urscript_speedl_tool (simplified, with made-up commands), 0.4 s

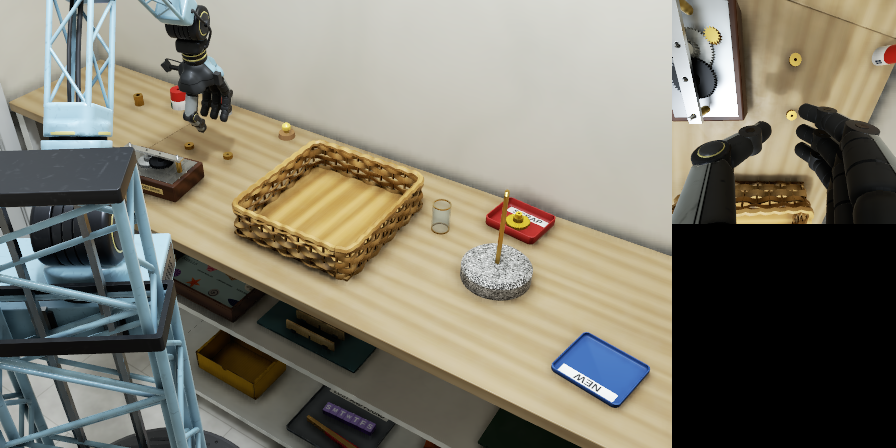R -351 946 1716, 2 99 15, 44 -14 89, 33, tips 0 -29 176, 30 27 178, 0 27 178, -30 28 178. Base. Camera 1887, -1 60 80, 100 2 0

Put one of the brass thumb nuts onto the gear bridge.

speedl(in_tool([-0.052, 0.046, 0.196, 0.31, -0.09, 0.00]), a=5)
rq_move(200)
set_thumb([0.000, 0.000, 0.000])
set_index([0.000, 0.000, 0.000])
set_middle([0.000, 0.000, 0.000])
set_ring([0.000, 0.000, 0.000])
set_base([0.000, 0.000, 0.000])
